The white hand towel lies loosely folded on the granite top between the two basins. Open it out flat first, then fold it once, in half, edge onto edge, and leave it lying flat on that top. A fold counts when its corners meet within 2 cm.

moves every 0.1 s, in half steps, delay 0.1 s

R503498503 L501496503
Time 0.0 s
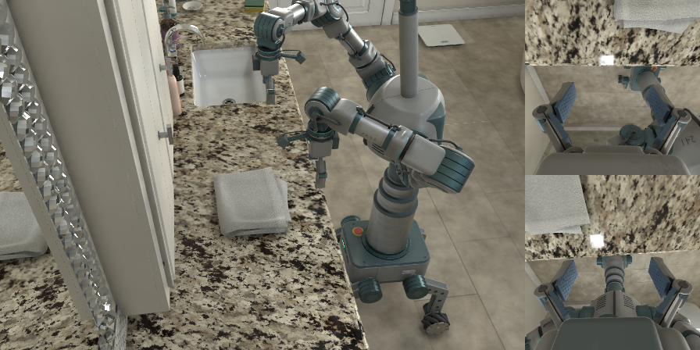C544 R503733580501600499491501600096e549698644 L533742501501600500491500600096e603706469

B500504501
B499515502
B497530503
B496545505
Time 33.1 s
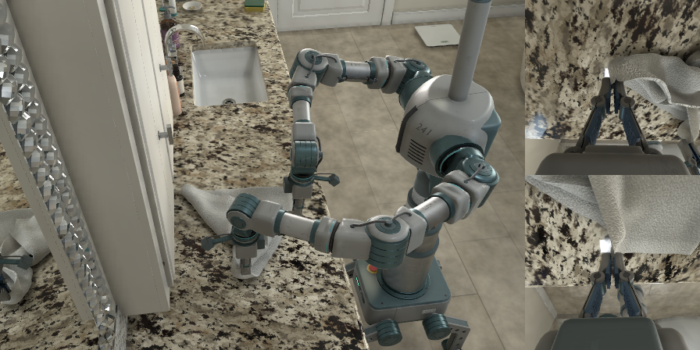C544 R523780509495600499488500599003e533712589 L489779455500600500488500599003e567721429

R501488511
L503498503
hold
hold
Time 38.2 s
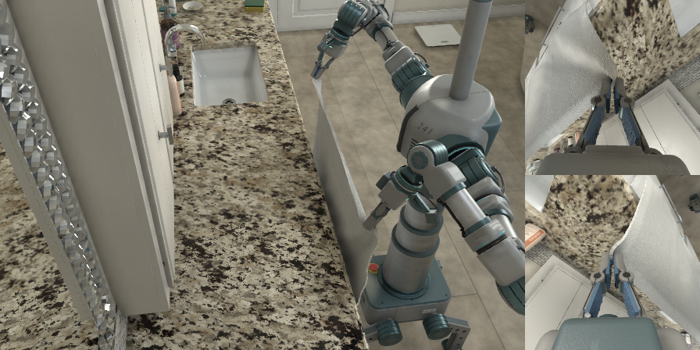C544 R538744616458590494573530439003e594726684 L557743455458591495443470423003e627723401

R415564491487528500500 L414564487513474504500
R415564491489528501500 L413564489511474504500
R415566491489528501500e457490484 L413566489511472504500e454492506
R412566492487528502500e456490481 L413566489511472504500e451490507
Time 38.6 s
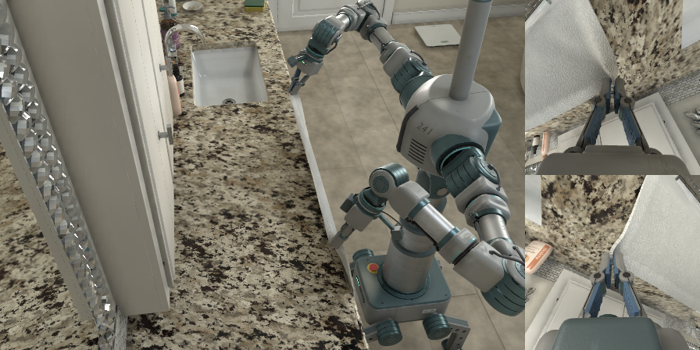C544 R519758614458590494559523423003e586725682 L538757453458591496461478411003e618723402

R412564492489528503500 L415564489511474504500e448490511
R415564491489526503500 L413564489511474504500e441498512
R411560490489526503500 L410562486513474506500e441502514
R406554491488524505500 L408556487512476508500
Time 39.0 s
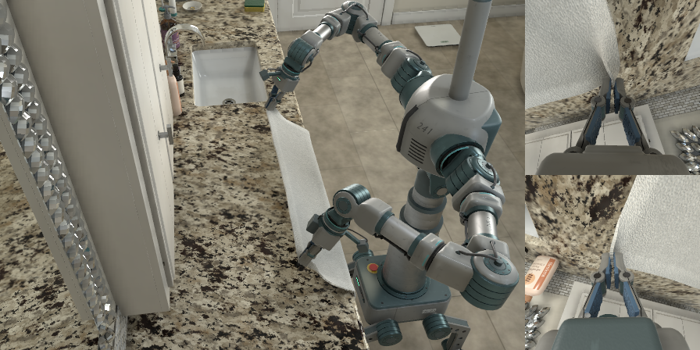C544 R500771612457590494543515411003e575723677 L519771451457590496480486403003e606721404

R403550489489522509500 L404550486510478509500
R403546489488518511500 L401546487509482511500
R401542489488516511500 L399542486508482515500
R401538489489516513500e443506454 L401538487508482515500e436514530
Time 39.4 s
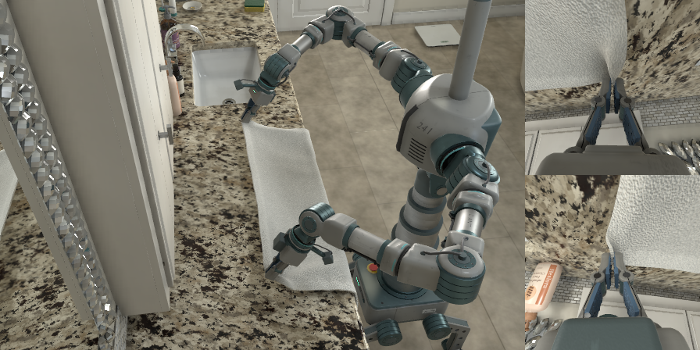C544 R479781609452587493529508405003e562725669 L498781448452587495495492400003e593724409

R399536488489518513500e441510449 L399536486508484515500e432514535
R399534488489518513500e442520445 L399536486506484514500e431518539
R399534488490516511500e439526440 L401536487506484513500e433526545
R401532489492514510500e441526435 L403536488507486511500e428528552
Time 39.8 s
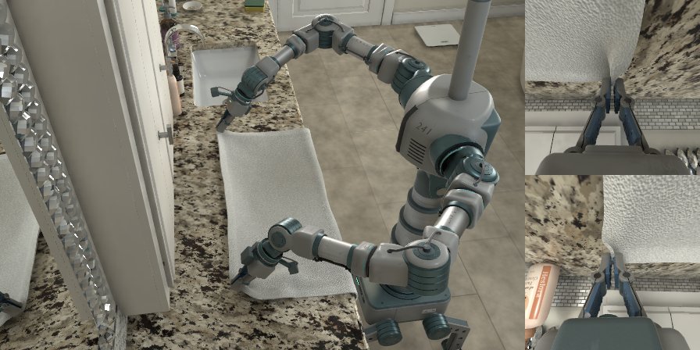C544 R457789607444583492516501401003e551728658 L476789445445583494508498400003e579727417

R409524489496508507500e446526432 L409530487504492508500
R420518489e449524429 L421520489
R438514490501500504500 L440514491
R454508493 L454510492
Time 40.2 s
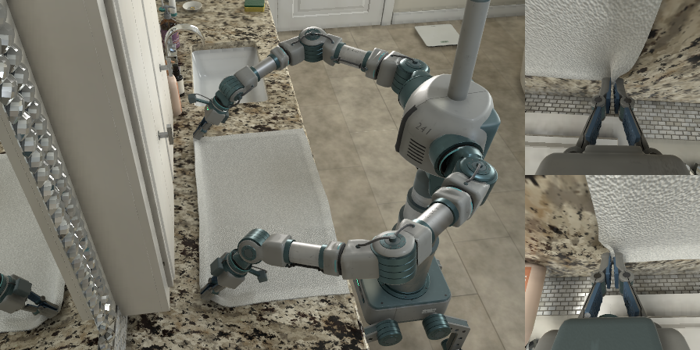C544 R439794604442581492512499401003e541733645 L458794443443582494512501401003e567731428

R476504496 L477506494
hold
L503498499
hold
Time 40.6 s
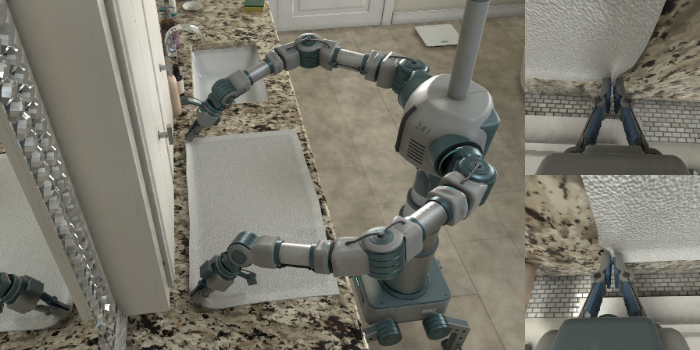C544 R436795604441580492512500401003e539734642 L455795443442581494512501401003e564733430

hold
hold
hold
R504496499500500500537 L504496499499498502537
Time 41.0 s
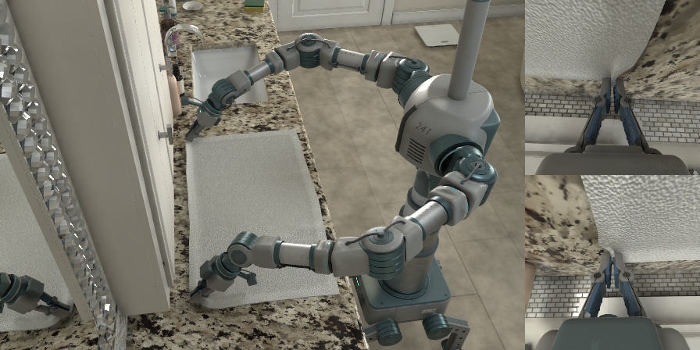C544 R436795604441581492512500401003e539734642 L455795443442581494512501401003e564733430

hold
R502496501 L503498499498500499500
hold
L503498503
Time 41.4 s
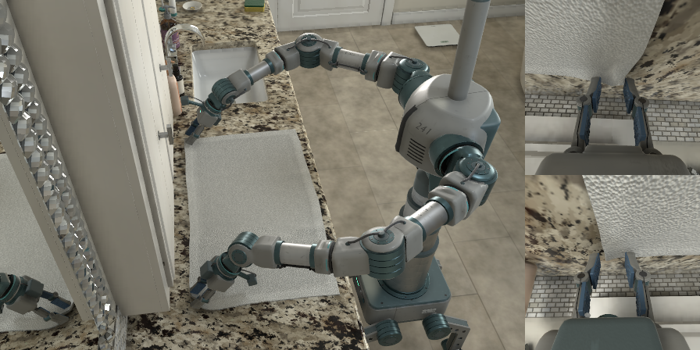C544 R436795604441581492512500401040e539734642 L455795442442581493512500401040e564733430

hold
R506492500502498501500 L506490502500502500500
R523464506509492499500 L523462499494510498500
R543438510513482498500 L544438500489518496500
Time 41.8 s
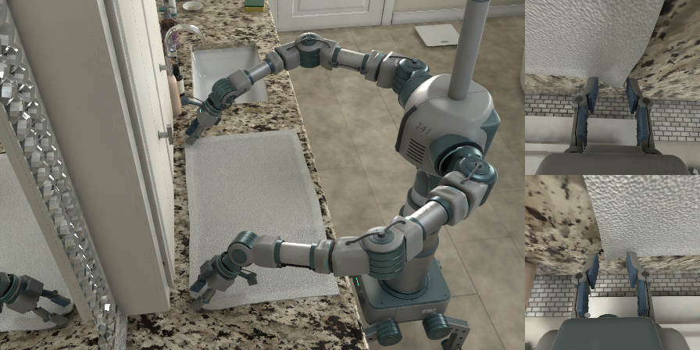C544 R437793604442581493515502401040e540732644 L456793443443582493509498400040e566731429

R558440510516476495500 L558438502485524493500
R564460510518472491500 L563458506485528489500
R565476508518470489500 L563474506483532486500
R565484508516468488500 L565484506484532484500
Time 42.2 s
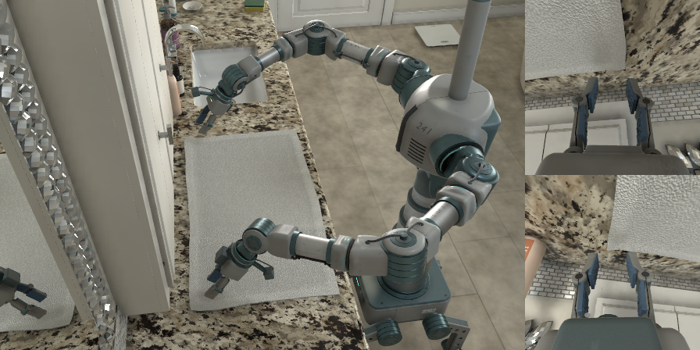C544 R450783606447584493534513407040e547726653 L469783443447585495489487402040e574725421

R571486508517466487500 L571484508484532484500
R575484508519468487500e526482525 L575486510486532485500
R575486508519468487500e524482523 L575486510486534485500e527486481
R574488505519468487500e522490522 L573488509485534482500e526486485
